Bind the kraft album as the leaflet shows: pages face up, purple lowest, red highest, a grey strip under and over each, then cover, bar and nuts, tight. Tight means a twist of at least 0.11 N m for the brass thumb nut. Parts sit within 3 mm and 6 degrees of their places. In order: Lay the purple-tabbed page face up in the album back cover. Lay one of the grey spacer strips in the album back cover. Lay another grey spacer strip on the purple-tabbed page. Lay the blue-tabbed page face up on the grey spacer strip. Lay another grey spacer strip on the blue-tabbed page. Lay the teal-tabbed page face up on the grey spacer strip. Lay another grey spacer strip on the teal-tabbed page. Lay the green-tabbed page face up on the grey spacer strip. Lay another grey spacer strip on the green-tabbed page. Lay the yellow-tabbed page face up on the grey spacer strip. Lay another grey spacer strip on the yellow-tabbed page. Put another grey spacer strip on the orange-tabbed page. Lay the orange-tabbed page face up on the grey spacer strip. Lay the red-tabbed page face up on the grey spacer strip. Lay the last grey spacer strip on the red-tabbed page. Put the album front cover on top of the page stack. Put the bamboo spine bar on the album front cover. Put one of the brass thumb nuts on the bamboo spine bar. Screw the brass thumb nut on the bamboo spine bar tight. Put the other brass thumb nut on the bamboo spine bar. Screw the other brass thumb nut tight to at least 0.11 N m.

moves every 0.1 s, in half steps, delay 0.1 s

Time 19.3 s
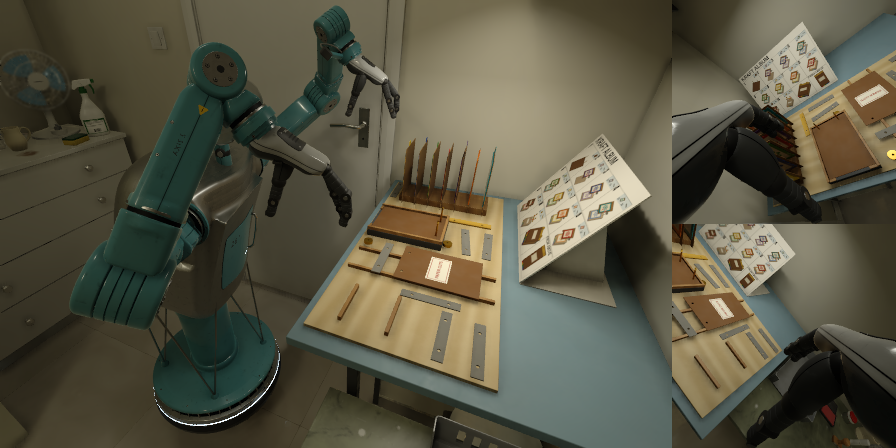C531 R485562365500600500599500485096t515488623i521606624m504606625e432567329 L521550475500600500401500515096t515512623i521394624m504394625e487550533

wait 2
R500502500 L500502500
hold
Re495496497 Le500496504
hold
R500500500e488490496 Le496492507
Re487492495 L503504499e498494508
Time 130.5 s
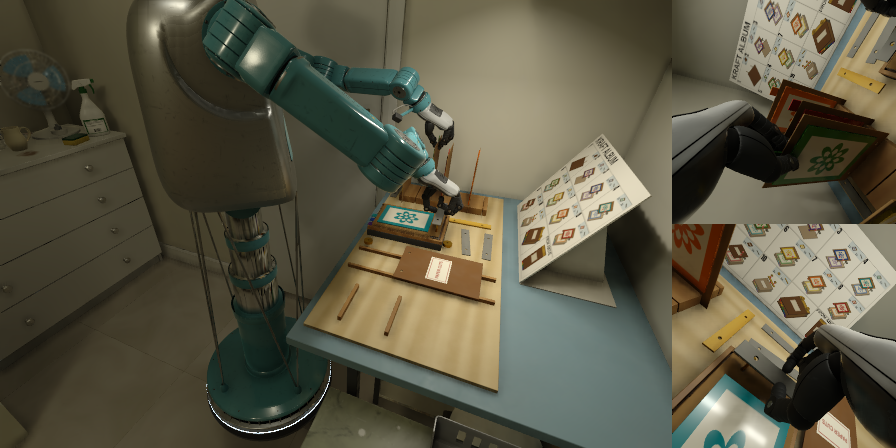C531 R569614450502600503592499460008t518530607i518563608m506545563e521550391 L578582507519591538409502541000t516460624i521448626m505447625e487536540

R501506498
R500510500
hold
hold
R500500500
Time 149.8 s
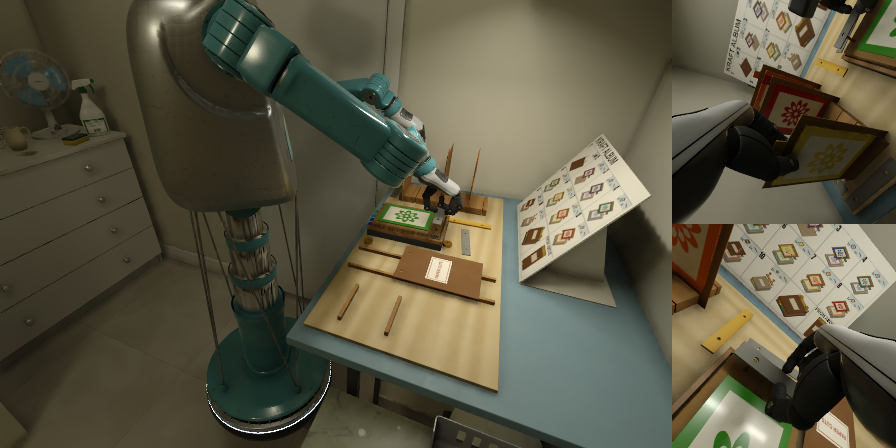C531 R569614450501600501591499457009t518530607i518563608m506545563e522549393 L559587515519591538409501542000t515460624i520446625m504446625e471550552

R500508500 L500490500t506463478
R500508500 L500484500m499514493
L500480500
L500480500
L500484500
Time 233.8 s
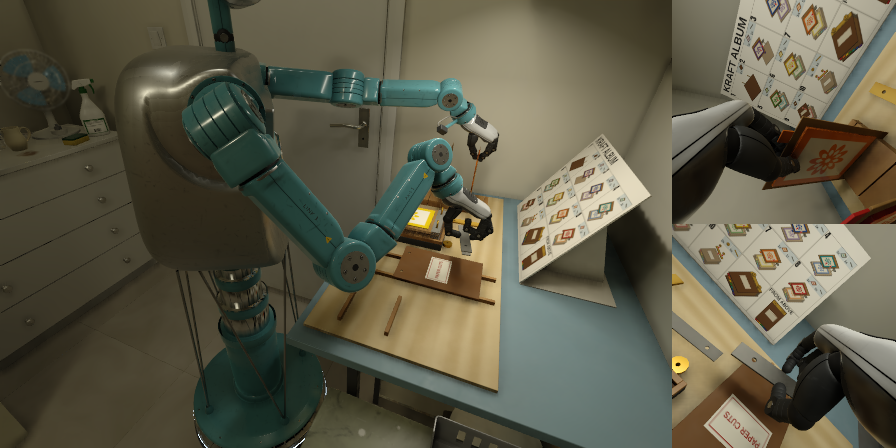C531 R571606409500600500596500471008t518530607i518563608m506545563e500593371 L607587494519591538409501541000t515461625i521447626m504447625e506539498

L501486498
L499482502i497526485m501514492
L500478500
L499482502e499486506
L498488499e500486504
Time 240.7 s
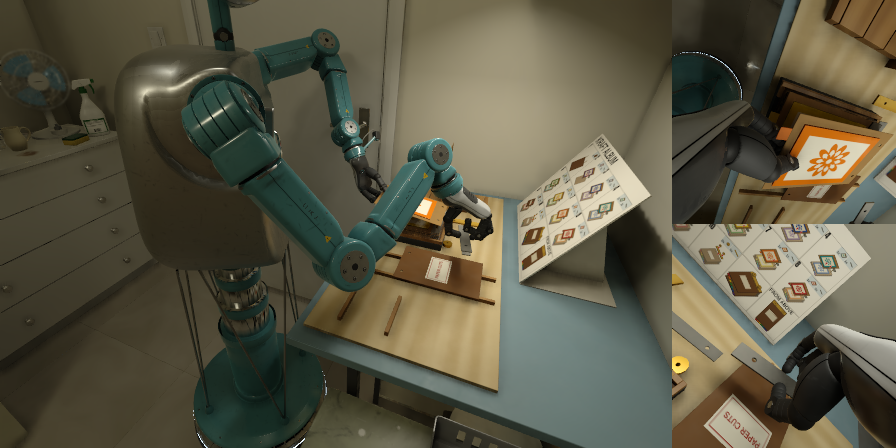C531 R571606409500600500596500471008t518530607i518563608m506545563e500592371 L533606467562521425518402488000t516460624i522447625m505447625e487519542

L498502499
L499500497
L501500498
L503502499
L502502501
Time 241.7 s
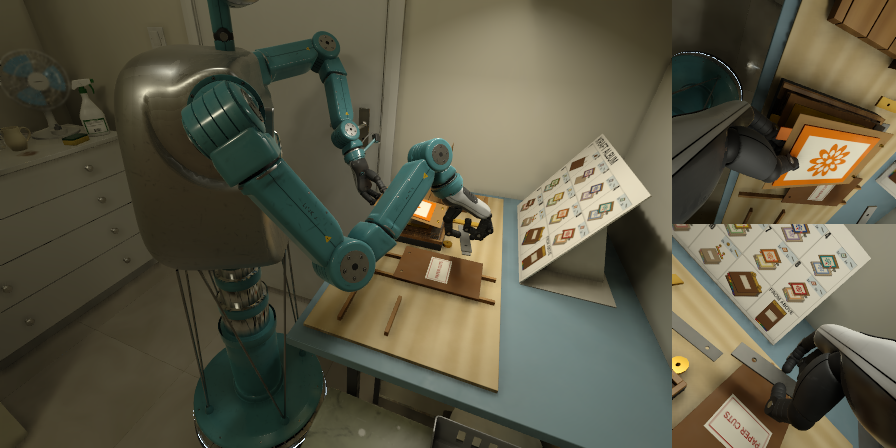C531 R571606409500600500596500471008t518530607i518563608m506545563e500592371 L533608467562521425518402488000t516460624i522447625m505447625e487520542

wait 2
L500502500
L500504500501500503500
L502504501502500505500
L502504501504500506500
hold
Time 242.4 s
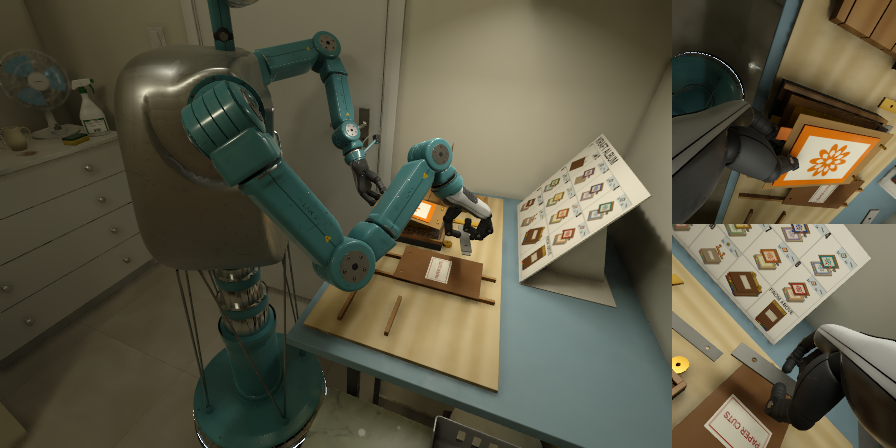C531 R571606409500600500596500471008t518530607i518563608m506545563e500592371 L533609467562523425521403487000t516460624i522447625m505447625e489519541

L500502500503500504500
hold
hold
hold
L500500500
Le495508509
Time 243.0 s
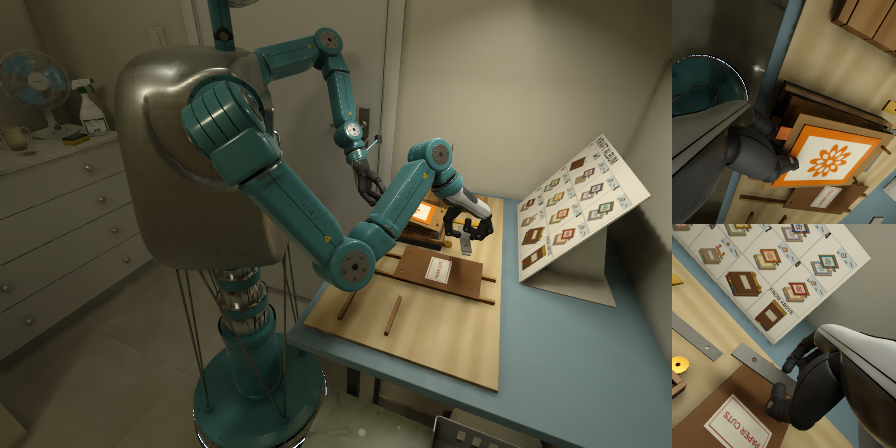C531 R571606409500600500596500471008t518530607i518563608m506545563e500592371 L533609467561526425523404486000t516460624i522447625m505447625e490518539

Le489522517
Le486524522
Le483530525
Le482534527
Le480532526
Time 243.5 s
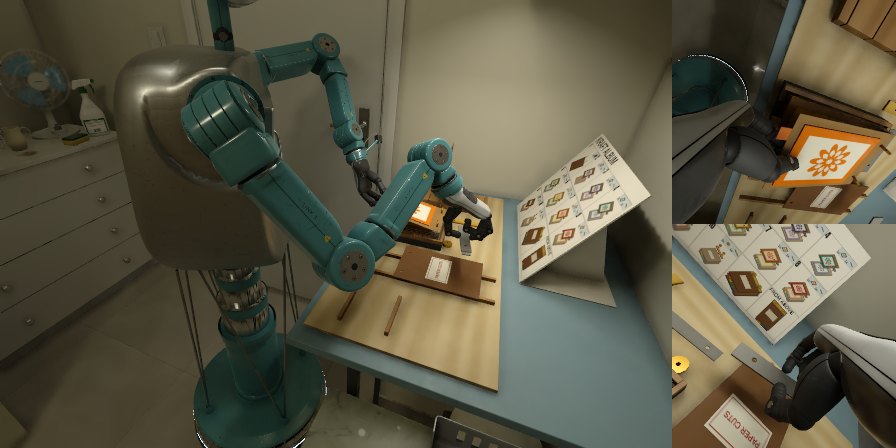C531 R571607408500600500596500471008t518530607i518563608m506545563e500592371 L533609467561526425523404486000t516460624i522447625m505447625e487522543

Le477540527
Le475544527
Le470554527
Le467562526
Rt501504498i500496498 L500500500498500499500e463564524
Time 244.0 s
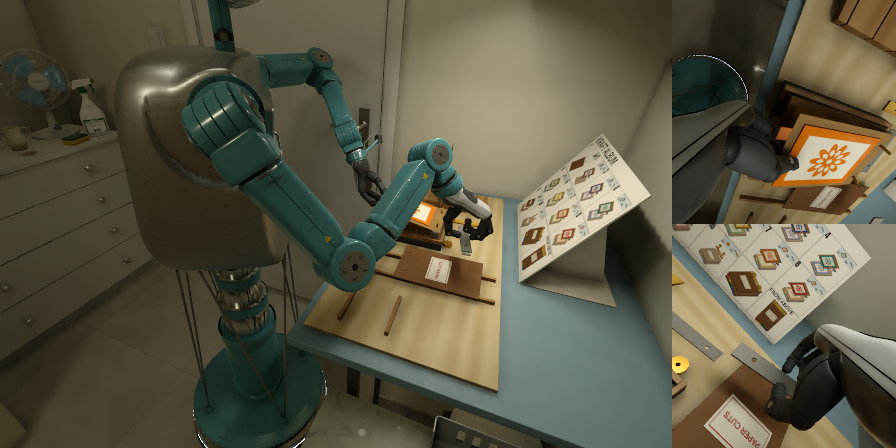C531 R571606409500600500596500471008t518530607i518563608m506545563e500592371 L533609467561526425523404486000t516460624i522447625m505447625e481533550

Le463566519
Le463568515
Le461570509
Le462570503
Le462570496
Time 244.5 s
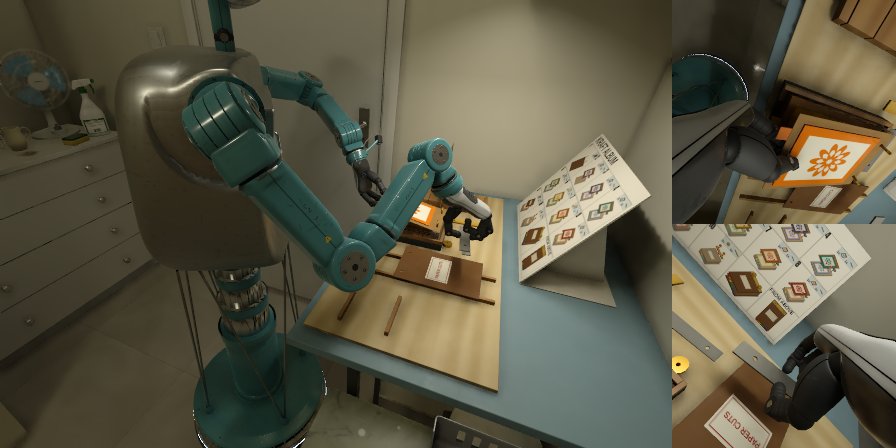C531 R571606409500600500596500471008t519530607i518563608m506545563e500592371 L533609467561526425523404486000t516460624i522447625m505447625e472550554

Le462570492
Le462570487
Le466564483
L499498502t506463479i497527485
Le491516495
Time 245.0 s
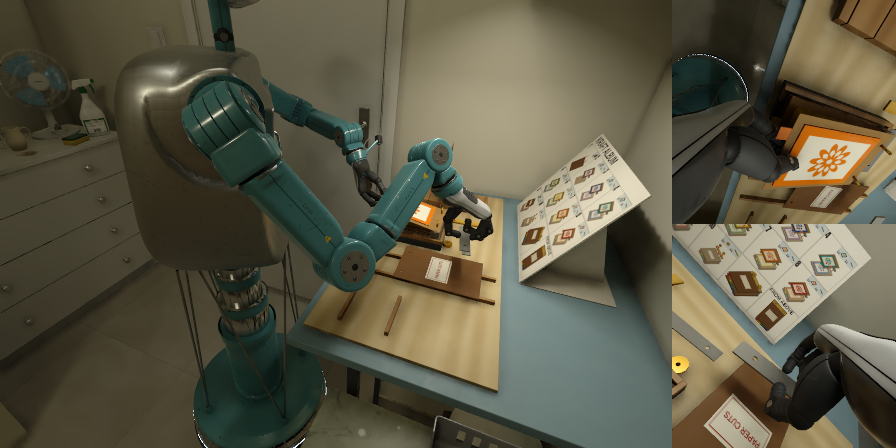C531 R571606409500600500596500471008t519530607i518563608m506545563e500592371 L533609467561526425523404486000t516460624i522447625m505447625e463568552

hold
hold
hold
Lt505468484i498524487m500513493
Lt502486495i499510496m500505498
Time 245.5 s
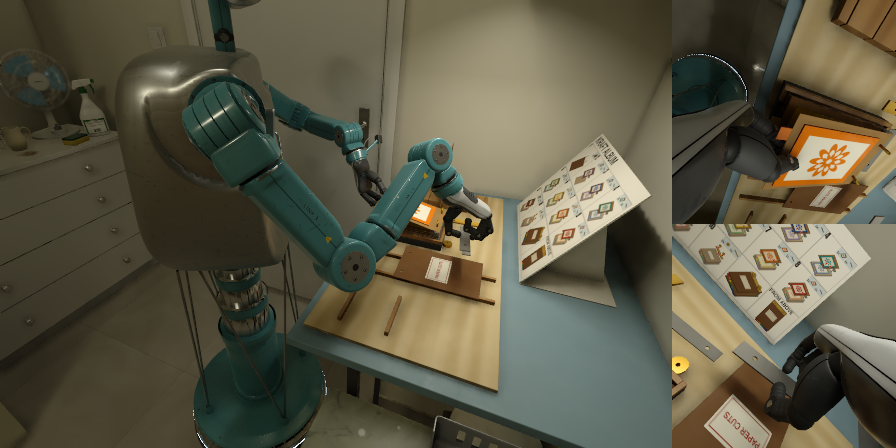C531 R571606409500600500596500471008t519530607i518563608m506545563e500592371 L533609467561525425523404486000t516460624i521447625m504447625e462570551

Lt501500500i500499500m501500500
Lt500501500m502499500
Li500498500m501498500
Lt500501499m500498499
Lt500504499i500496499m500495499
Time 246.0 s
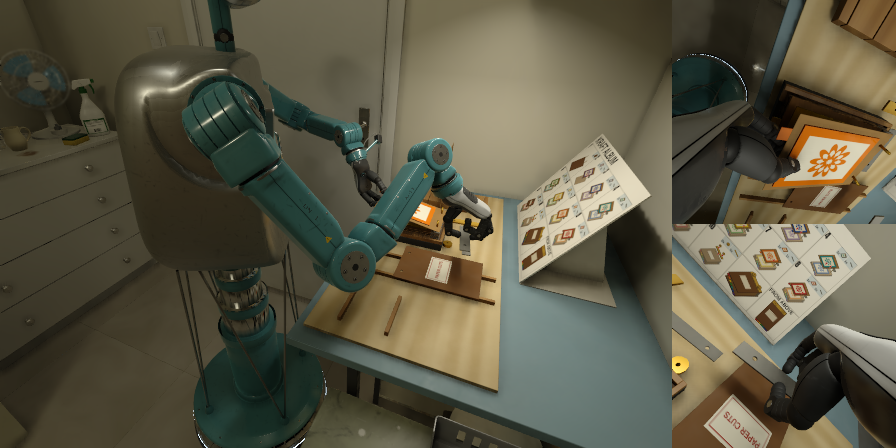C531 R571606409500600500596500471008t519530607i518563608m506545563e500592371 L533609467561525425523404486003t515463624i521445626m505445626e462570551

L500500500t500507500i500493500m500494500
Lt500505501i500494500
Li500497500
hold
L500500500502500501500
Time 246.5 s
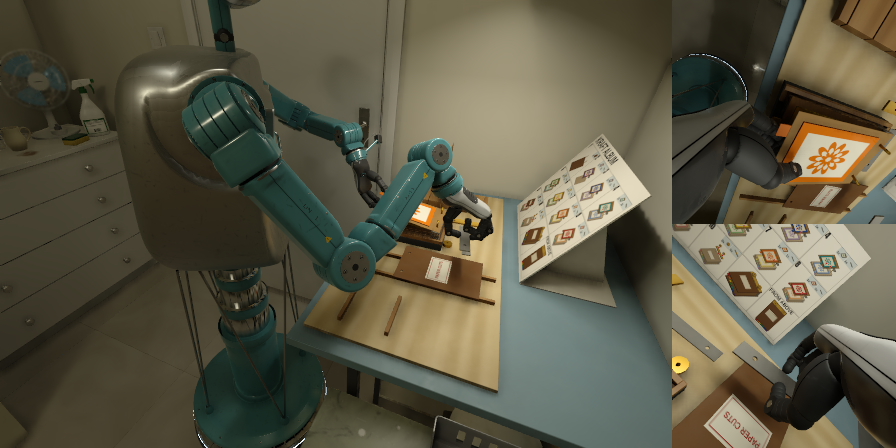C531 R571606409500600500596500471008t519530607i518563608m506545563e500592371 L533609467561525425523404486016t515469625i521438625m505438626e462570551

L500500500504500502500
L500500500506500505500
L498500499509500509500
L496500498512502511500
L496500498514502512500
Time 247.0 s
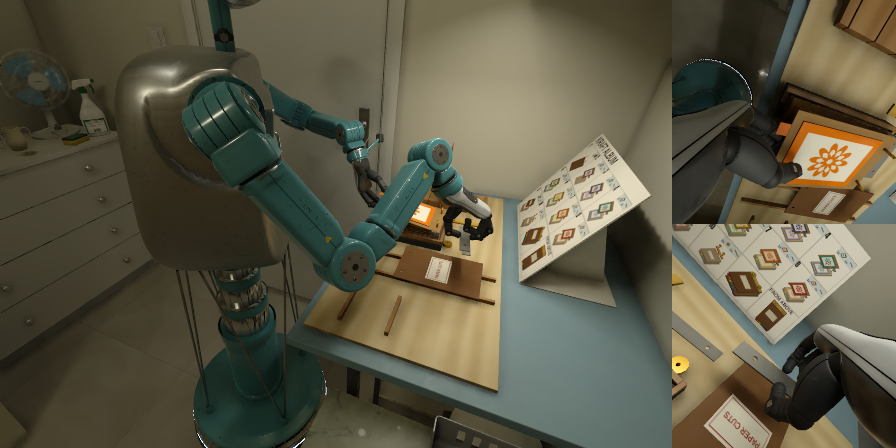C531 R571606409500600500596500471008t519530607i518563608m506545563e500592371 L533609467560532427527406481016t515469625i521438625m505438626e464569551

L495500502516502513500
L488500505515502514500
L480502508512502511500
L478502509510500507500
R500500500 L471498512504500505500
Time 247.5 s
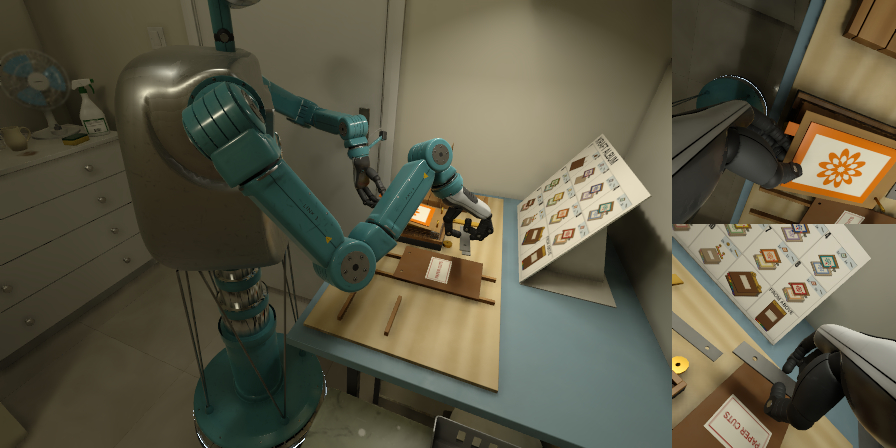C531 R571606409500600500596500471008t519530607i518563608m506545563e500592371 L529610469555548431537412469016t515469625i521438625m505438626e469566549

L465494516
Rt499504498 L459472519499498502500
L458444521497494501500
L480434517487478504500
L511440510475458510500
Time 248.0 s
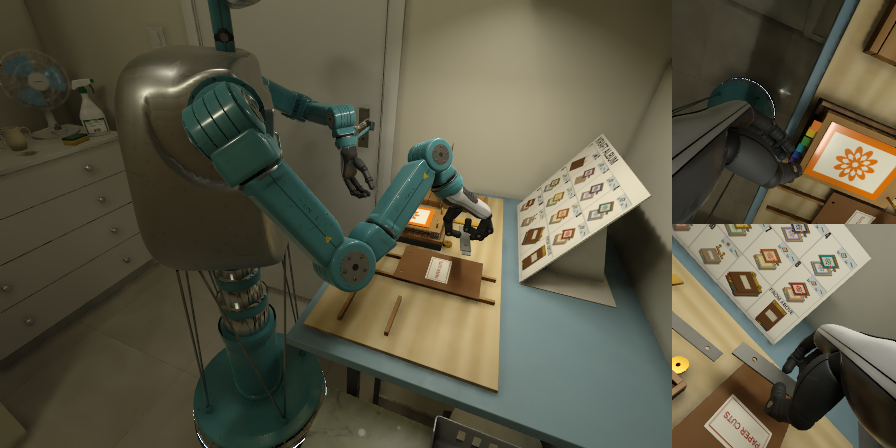C531 R571606409500600500596500471008t518530607i518563608m506545563e500592371 L520602473557548433539413471016t515469625i521438625m505438626e464563554

L531446505469446511500
L539450502467444512500
L541452503465442511500
L541454508465442511500
L542456510467442512500
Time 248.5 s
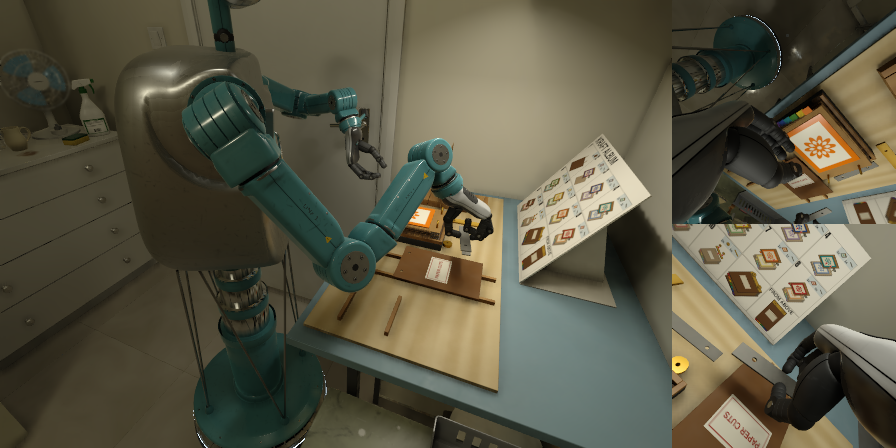C531 R571606409500600500596500471008t518530607i518563608m506545563e500592371 L529588475580538454551416519016t515469625i521438625m505438626e463561555

L545456509467442512500
L546458510468442510500
L547460513468440510500
L549462514465440511500
L551464515465442511500
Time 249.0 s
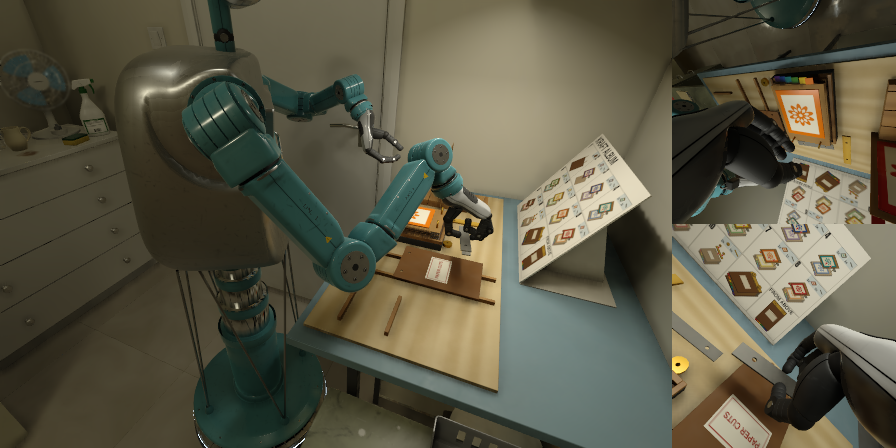C531 R571606409500600500596500471008t518530607i518563608m506545563e500592371 L542578480591539489536434565016t515469625i521438625m505438626e467563552

R500494500 L550468517467442512500
R500486504 L551470519467440512500
R500484522502502501500e512488511 L553474520465440511500
R498490544503504499500e520484517 L554478521465440511500
R498496569504506500500e528476524 L556482522467440512500
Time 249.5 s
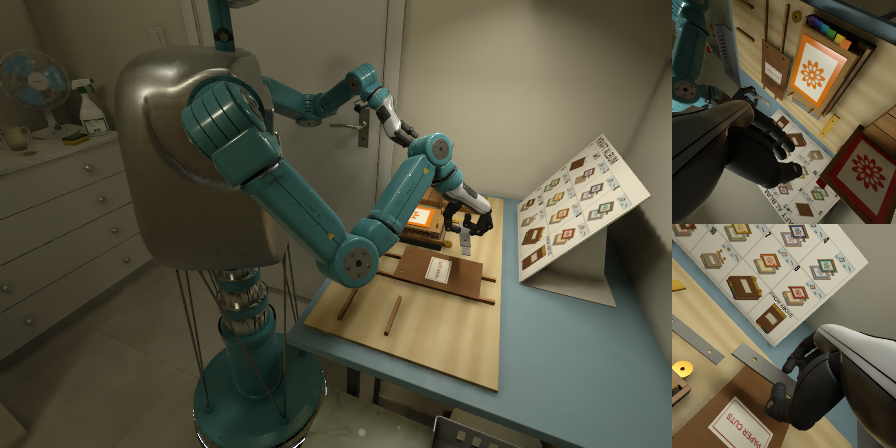C531 R571604413500600501595500470008t518530607i518563608m506545563e503590373 L556570487581553526494464593016t515469625i521438625m505438626e477565543

R496500586506508501500e527478543 L556486522467440512500
R496498599506508501500e519480568 L557486525465438511500
R494500607506508501500e511482584 L558492527465438511500
R496500608507510499500e505480586 L560492528467440512500
R495504601507508499500e510472568 L560494528468442510500
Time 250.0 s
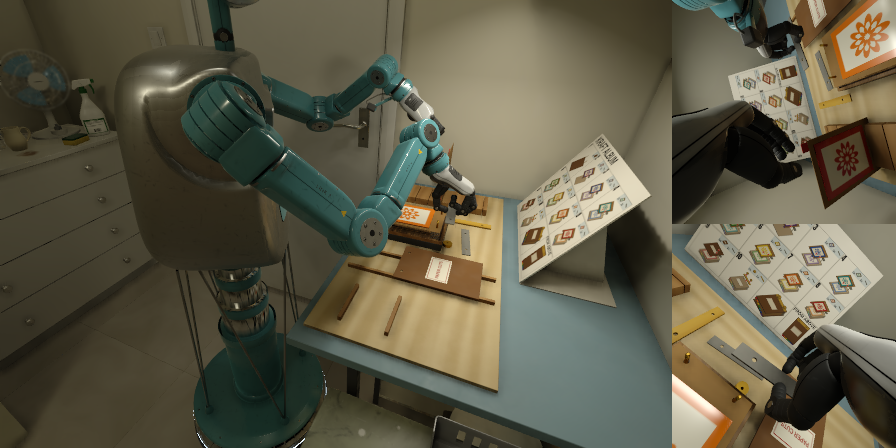C531 R570604439500600506593503462008t518530607i518563608m506545563e507585391 L571568494554572544447488584016t515469625i521438625m505438626e487564532

R497518575507506499500e514474539 L560496528468440510500
R498534544504504500500e509484514 L559498530468440510500
R499536520e505496498 L556502531468444510500
R499528506e504500493 L552512529470448510500
R500516500e502500492 L536532521479464505500
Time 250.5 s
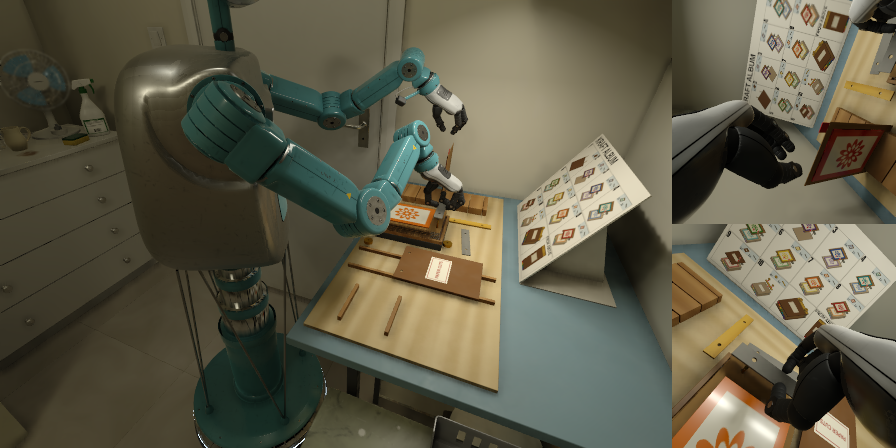C531 R569610450500600509591504459008t518530607i518563608m506545563e510581395 L584569502522589540412500548016t515469625i521438625m505438626e496559521

R500506500e500500496 L517550511490482502500
L504552505
L501536503
L500518500
hold
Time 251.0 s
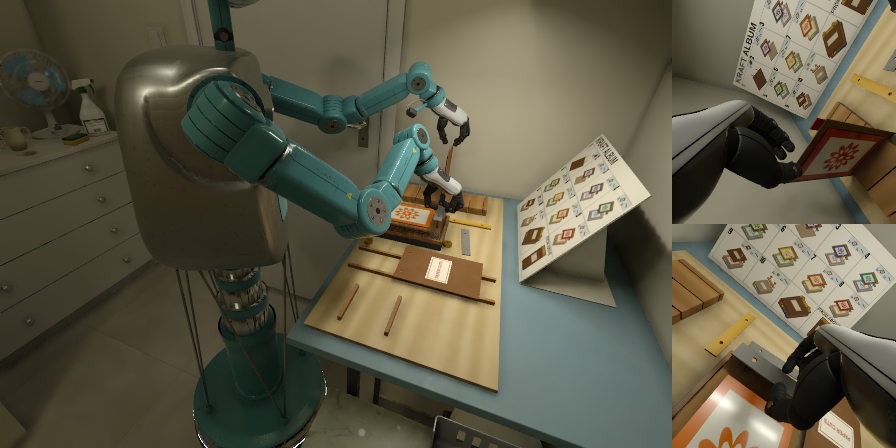C531 R569611450500600509591504459008t518530607i518563608m506545563e510581395 L586579503518591538409502540016t515469625i521438625m505438626e495562519

L500500500
hold
hold
R498504499499502493500 L500510500
R498508499499502488500 L501518503
R498510499500502491500 L501526503
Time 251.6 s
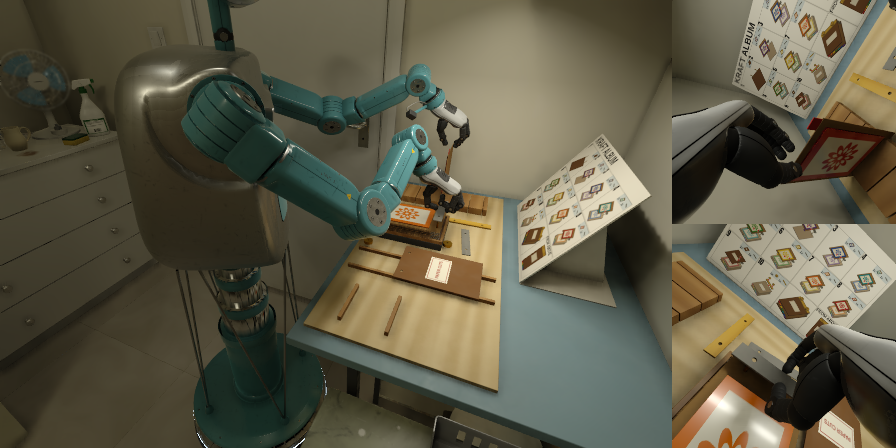C531 R569612450503600509591501459008t518530607i518563608m506545563e509581394 L586580503518591538409502541016t515469625i521438625m505438626e494562519

R500508500 L502528501
R499506502 L500528500
R500506500 L500524500
R500506500 L500516500
R501506498 L500510500
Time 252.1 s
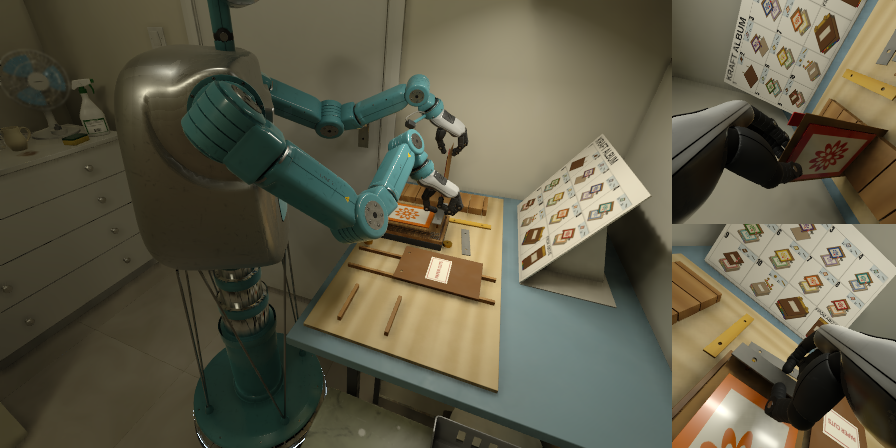C531 R569614450506599509591499458008t518530607i518563608m506545563e508583394 L587587503518591538409502541016t515469625i521438625m505438626e493566519

R500506500
R500508500
hold
R500504500
hold
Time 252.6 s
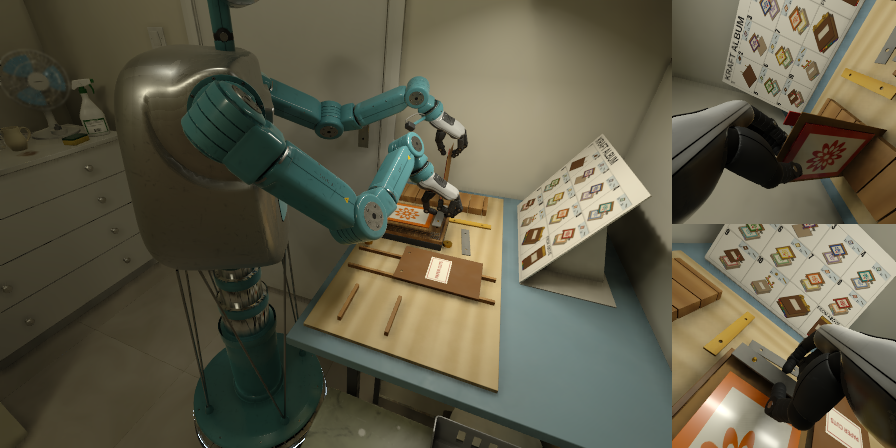C531 R569615450506599509591499458008t518530607i518563608m506545563e508583394 L587587503519591538409502541016t515469625i521438625m505438626e493566519

R500500500
hold
R500500500 L501500498t500494500i500505500m499506500
R500504500 L505500496
R500508500 L507500495t500494500i500505500m500506500
R499512502 Lt500494500i500505500m500506500
R499512502 Lt500495500i500505500m500506500
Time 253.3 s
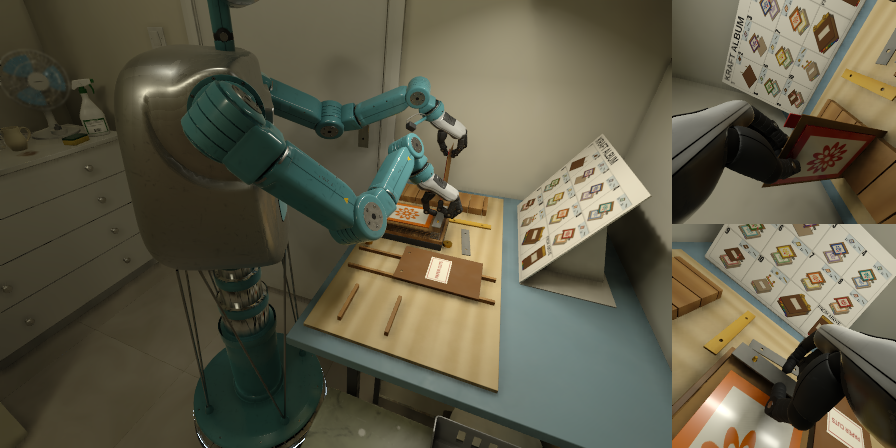C531 R569616450506599509591499458008t518530607i518563608m506545563e507584394 L587587503518591538409502541005t515463625i521442625m504444626e493566518

R499510502 Lt500500499i500506500m500501499
R500506500 Lt501489496i499505498m501504497
Lt503473488i499514493m501509495
L500496500t505460479i498522487m501513493
L500490500t506459476i498525486m501515492
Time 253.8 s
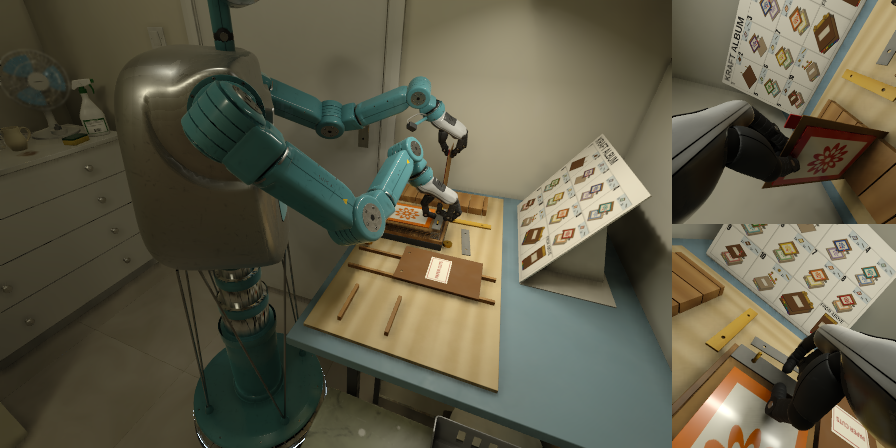C531 R569618450506599509591499458008t517530607i518563608m506545563e507584394 L588587503518591538409502541000t516460624i522447625m504446625e493565518

L500484500
L500480500
L500480500
L500484500
L500488500
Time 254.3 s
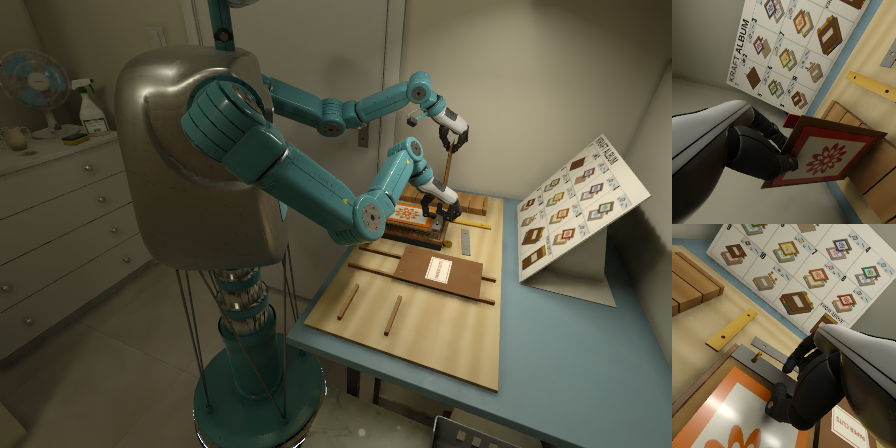C531 R569618450506599509591499458008t517530607i518563608m506545563e507584394 L588583503519591538409502541000t514459624i520447625m501447625e494564518

hold
hold
hold
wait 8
Ri501495497 Lt506460477i499525486m504516492
Rt500503499i501496498
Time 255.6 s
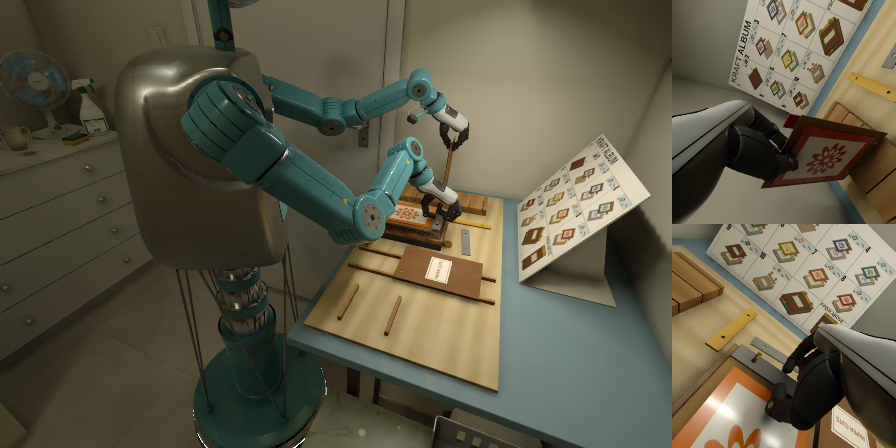C531 R569618450506599509591499458008t517530607i518563608m506545563e507584394 L588582503519591538409502541000t514459624i520447625m501447625e494563518

Rt500501500i500499500
Rt500499500i500501500
Ri500502500
Rt500497500i500503500
Ri500503500m500499504
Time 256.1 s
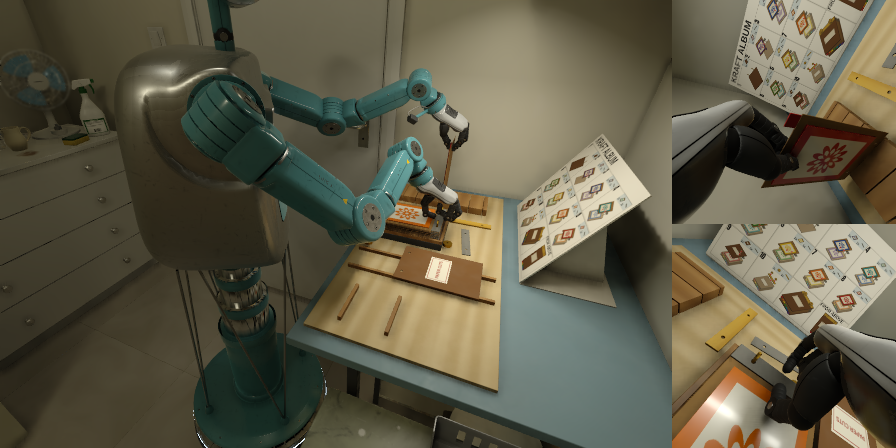C531 R569618450506599509591499458010t517529607i518564608m506545563e507584394 L588582503519591538409502541000t515459624i521447625m505446626e494563518

Rm500500506
Rm500500506
Rm500500506 L499500497
Rm500499505 L496498491
R500498500 L491494482
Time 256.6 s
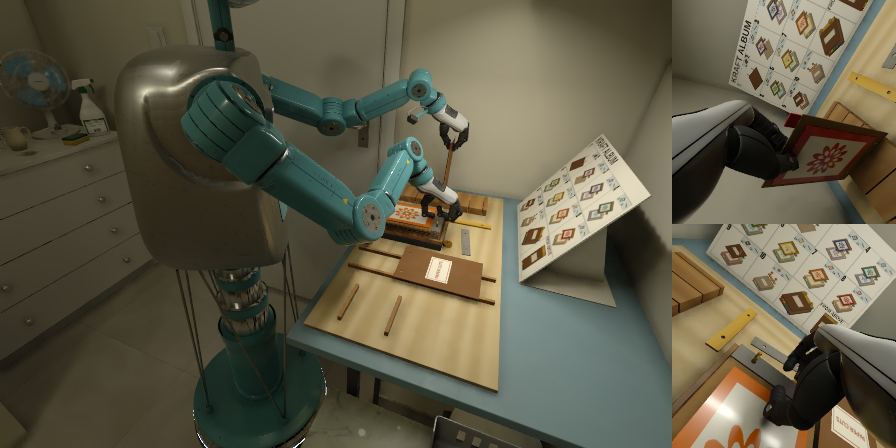C531 R569618450506599509591499458013t517527607i518567608m506543572e507584394 L587582502519591538409502541000t515459624i521447625m505446626e494563518

R500492500m500500502 L485486468
R498480499 L478478451
R499466493498494499500 L471464433
R498456481498488499500 L468450423
R494462459496476500500 L464436416
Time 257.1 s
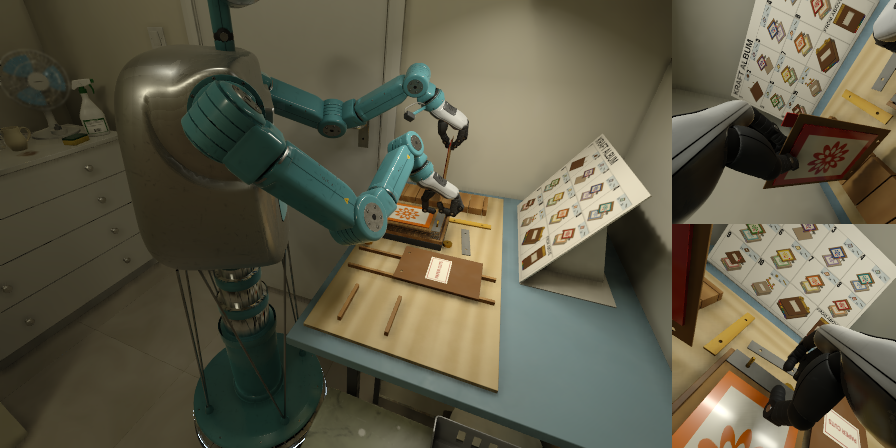C531 R569613449506599509592498461013t517527607i518567608m506543574e508584393 L582576490519591538409502541000t515459624i521447625m505447626e495564515

R489472438494464504500 L461432415500502500500e524462476
R487478426491456504500e508504401 L458434415503506499500e523446494
R487476424492452503500e507498395 L456442419510514498500e522436505
R487478426492452503500e500494399 L450460431522528493500e514444521
R486478430494456504500e496488408 L444480447531540487500e501466528
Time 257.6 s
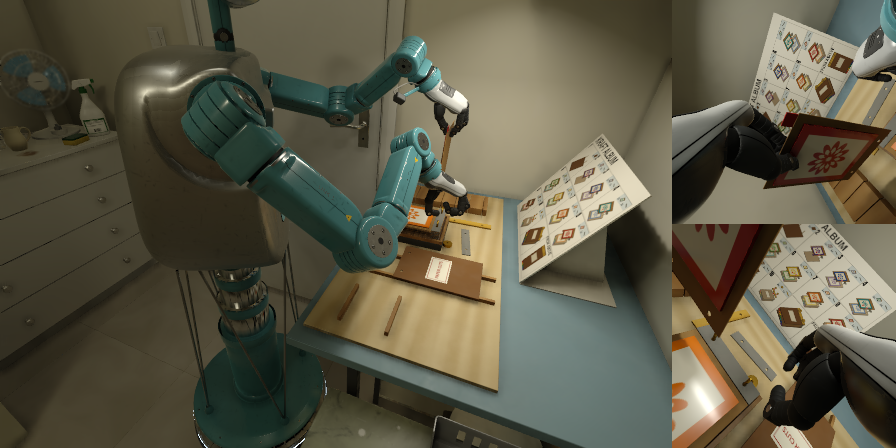C531 R566605430502600503600498499013t517527607i518567608m506543574e509584368 L570559467526587543414501550000t515459624i521447625m505447626e501551512

R488484440494464504500 L443496462537550485500
R492492453495472502500 L448502471540554484500
R496506473497484501500 L455510483542558483500
R498514490499494502500 L460516495545558483500
R498512499 L465522507545558483500e473514558
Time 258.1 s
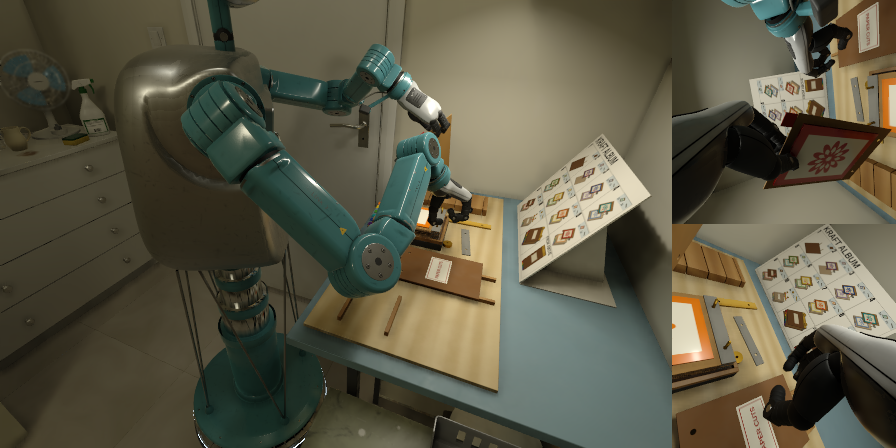C531 R564604420500600500598500520013t517527607i518567608m506543574e508582355 L559559461557565550442490581000t515459624i521447625m505447626e499550519

L467526512543558482500
L469530513542558483500
L470534514544558484500
L470538514545558483500
L470540514543558482500
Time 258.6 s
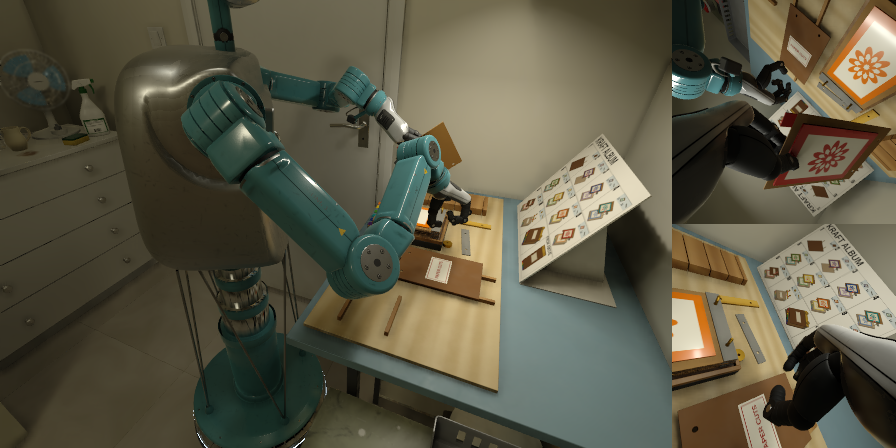C531 R563605420500600500598500520013t517527607i518567608m506543574e507582355 L551566463590533528489457589000t515459624i521447625m505447626e489551538

L472542515542556483500
L474544516542556483500
L473546513542556483500
L475546514542556483500
L475546514540556483500
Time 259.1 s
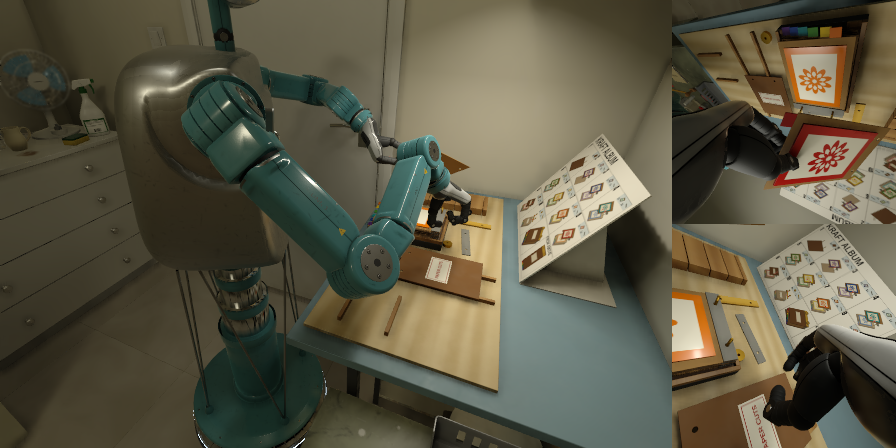C531 R563605420500600500598500520013t517527607i518567608m506543574e507582355 L544577465598515487520426564000t515459624i521447625m505447626e477547551

L477546513540554483500
L478546511540552483500
L479546510540550484500
L479548510537548485500
L482546509534546486500
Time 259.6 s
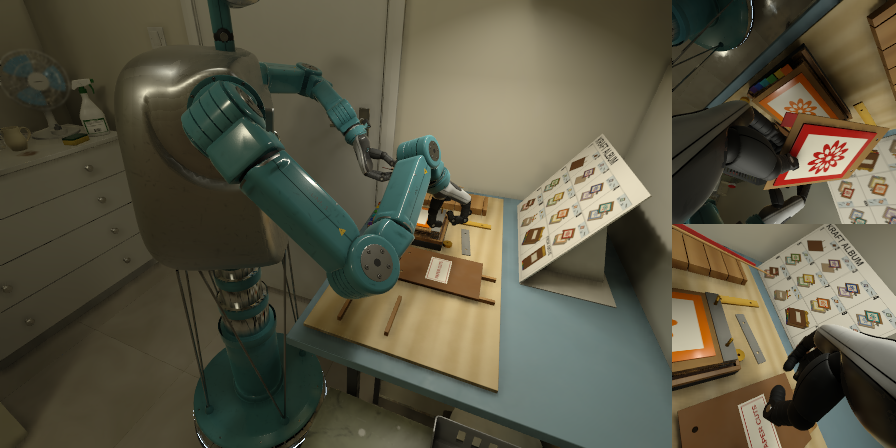C531 R564605420500600500598500520013t517527607i518567608m506543574e507582355 L539588467587512452528408527000t516459624i521447625m505447626e473541555

L483544507531542487500
L486542506529538488500
L488536505525532490500
L491528504520526492500
L493518501514518494500
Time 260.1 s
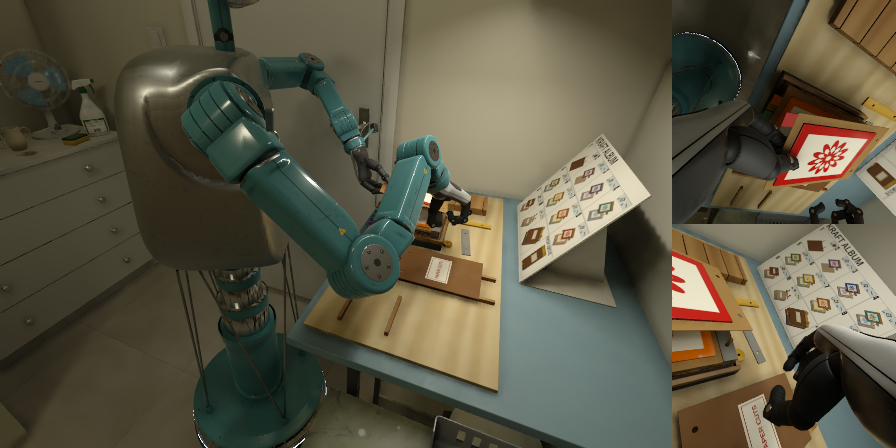C531 R564605420500600500598500520013t517527607i518567608m506543574e507582355 L534599468566519428520402492000t516459624i521447625m505447626e476534555

L495512502508510497500
hold
L500502500
L501500498501500498500
hold
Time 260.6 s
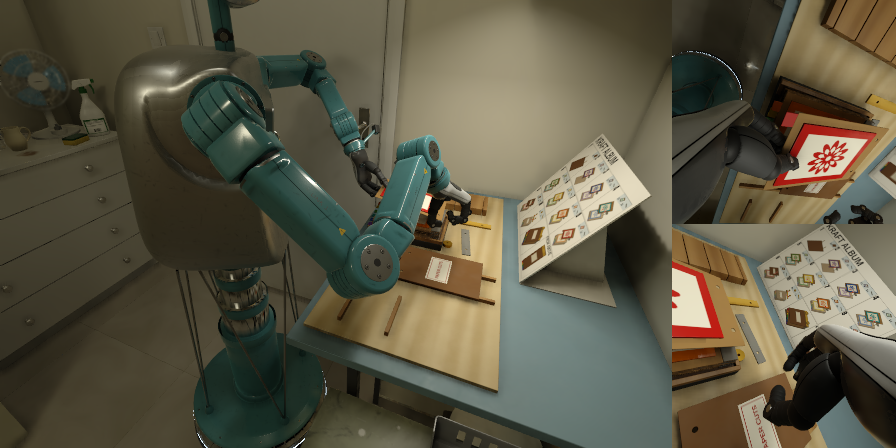C531 R564605420500600500598500520013t517527607i518567608m506543574e507582355 L533601468563521426518402488000t516459624i521447625m505447626e476533554

hold
hold
L500508500497504496500
L501516498496506494500
L499516497
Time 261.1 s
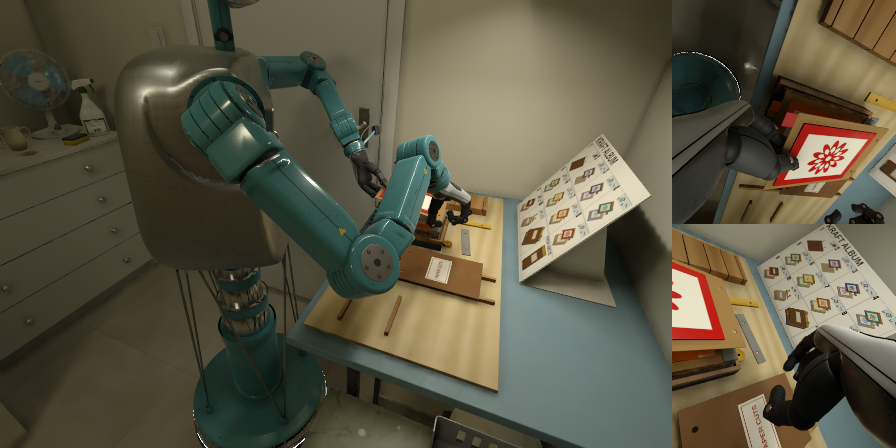C531 R564605420500600500598500520013t517527607i518567608m506543574e507582355 L533602467563519424516402488000t516459624i521447625m505447626e476534554

L498508499
L500506500
L500506500
L500508500
L500508500
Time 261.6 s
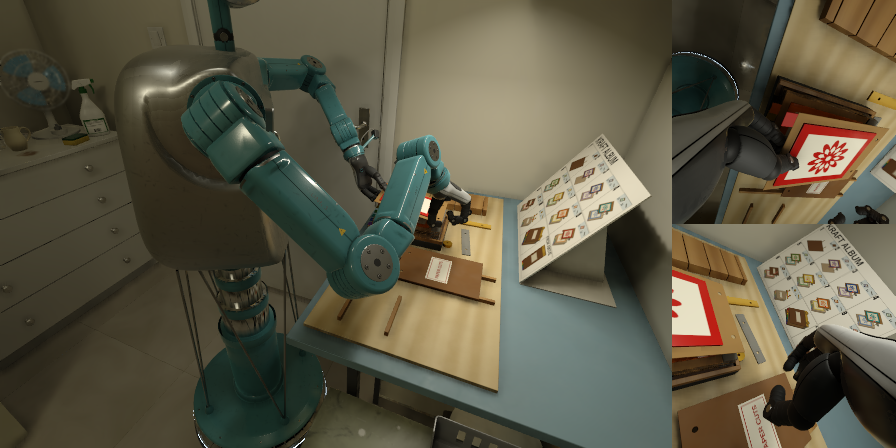C531 R564605420500600500598500520013t517527607i518567608m506543574e507582355 L533605467562518424515402489000t516459624i521447625m505447626e476537554

L500506500
L500504500
hold
L499502502
hold
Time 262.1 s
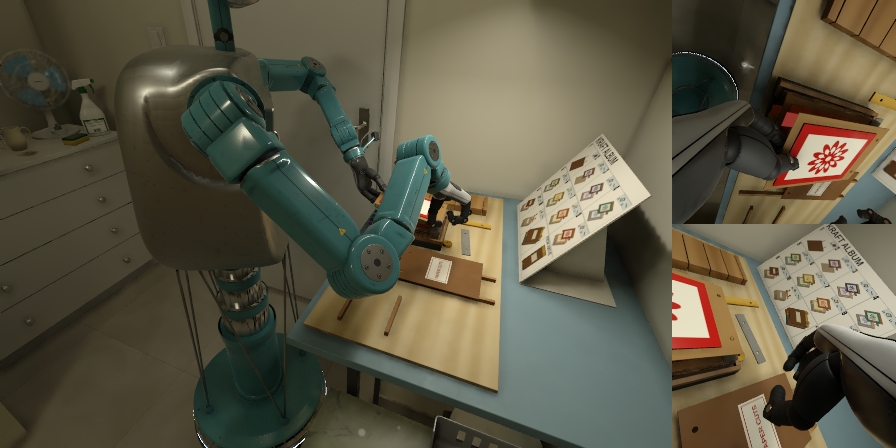C531 R564605420500600500598500520013t517527607i518567608m506543574e507582355 L533606467562518424515402489000t516459624i521447625m505447626e476538554

L498502499
L499502497t506461477i498525486m500516490
hold
L502500501
L501502503
L502506501
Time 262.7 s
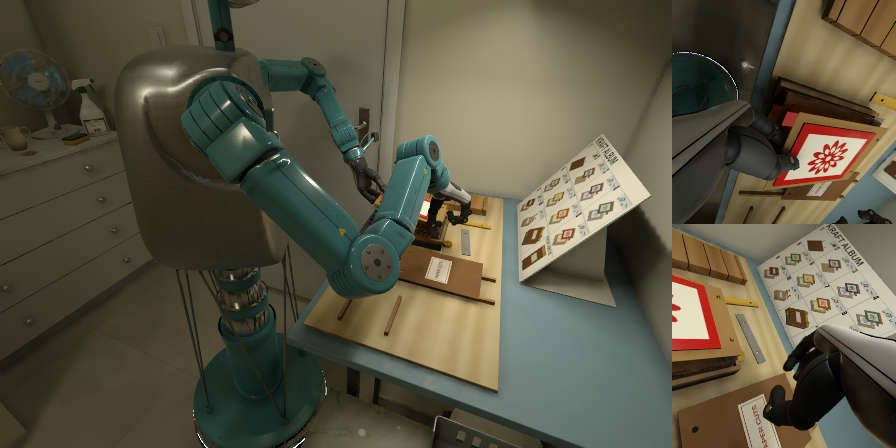C531 R563605420500600500598500520013t517527607i518567608m506543574e507582355 L533606467562518424515402489000t516459624i521447625m504447625e476538554

L500510500i497524486m501515491
hold
hold
Lt505461477m502513492
hold
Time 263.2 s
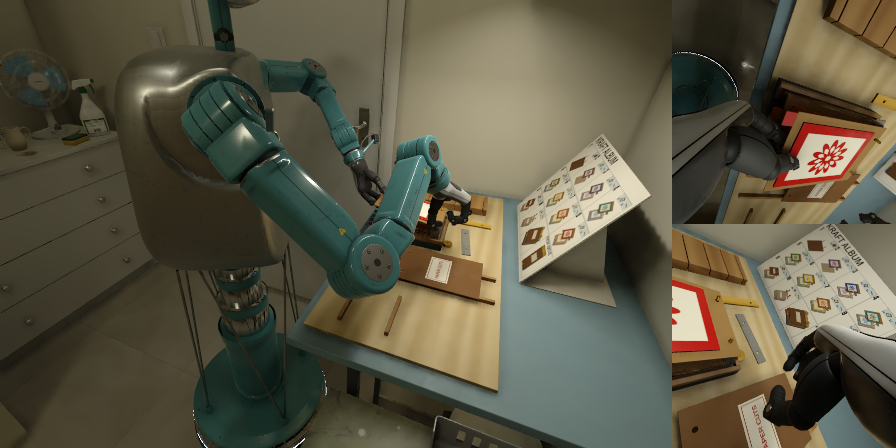C531 R564605420500600500598500520013t517527607i518567608m506543574e507582355 L533607467562518424515402489000t516459624i522447625m502447625e476539554

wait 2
L497498501501500503500
L499498502503500504500
L500498500502500505500
R500500500 L500500500502500505500
hold
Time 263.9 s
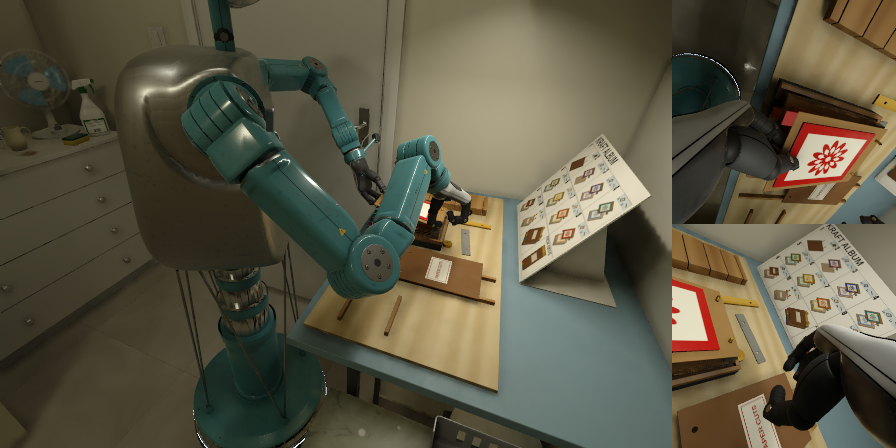C531 R564605420500600500598500520013t517527607i518567608m506543574e507582355 L533607467562520424517402488000t516459624i522447625m501447625e477537553

hold
hold
R500492500 Lt503469485i498519491m503511495
R504486502 Lt501489496i499507497m501503498
R513490514500508500500 L498500499502502501500t500501500i501500500m500499500
